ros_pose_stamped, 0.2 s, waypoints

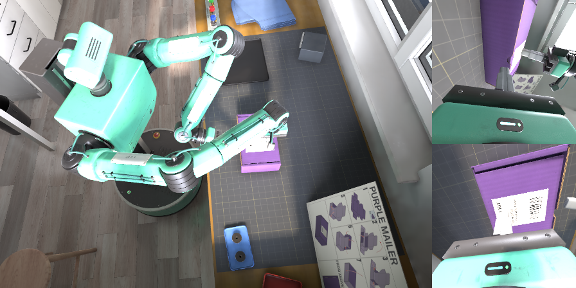R 668 95 94, 0 0 -100, -93 -37 0, 0. L 529 40 77, 90 19 -39, 38 9 92, 0. Base. Camera 700 -398 1101, -21 37 -90, 94 33 -8
right_pose: {position: {x: 0.6683, y: 0.0950, z: 0.0937}, orientation: {x: -0.827, y: 0.562, z: 0.000, w: 0.001}}
right_gripper: {position: 0.0000}
left_pose: {position: {x: 0.5287, y: 0.0403, z: 0.0767}, orientation: {x: 0.520, y: 0.651, z: 0.427, w: 0.352}}
left_gripper: {position: 0.0000}
base: {forward: 0.0000, left: 0.0000, turn_left: 0.000}

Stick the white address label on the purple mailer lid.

right_pose: {position: {x: 0.6750, y: 0.0982, z: 0.0915}, orientation: {x: -0.829, y: 0.560, z: -0.002, w: -0.002}}
right_gripper: {position: 0.0005}
left_pose: {position: {x: 0.5343, y: 0.0434, z: 0.0661}, orientation: {x: 0.533, y: 0.650, z: 0.413, w: 0.351}}
left_gripper: {position: 0.0001}
base: {forward: 0.0000, left: -0.0001, turn_left: -0.001}
